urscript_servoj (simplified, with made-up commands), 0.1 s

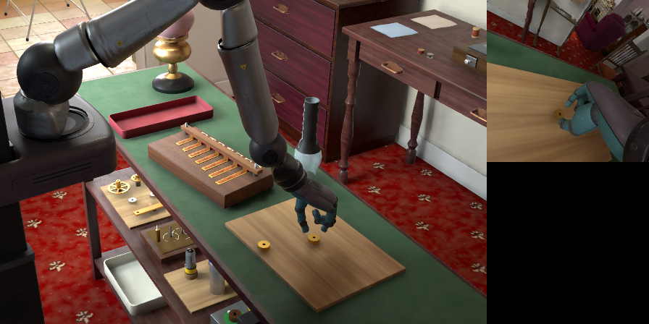R joints 29 61 0 102 0 -20 1, 521 -242 53, 0 1 -100, 87 -50 -1, 14, tips 15 27 125, 16 67 125, 6 44 75, -10 41 66, -22 39 59. Torso joints 815. Base. Camera -311 -1161 940, 49 71 -51, 83 -56 2
servoj([0.5039, 1.0711, -0.0085, 1.7842, 0.0032, -0.3547, 0.0160])
rq_move(218)
set_thumb([0.015, 0.027, 0.125])
set_index([0.016, 0.067, 0.125])
set_middle([0.006, 0.044, 0.075])
set_ring([-0.010, 0.041, 0.066])
set_little([-0.022, 0.039, 0.059])
set_torso([0.815])
set_base([0.000, 0.000, 0.0000])

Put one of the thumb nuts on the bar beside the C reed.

servoj([0.4925, 1.0909, -0.0192, 1.7787, 0.0124, -0.3765, 0.0131])
rq_move(207)
set_thumb([0.015, 0.022, 0.125])
set_index([0.015, 0.072, 0.125])
set_little([-0.021, 0.039, 0.059])
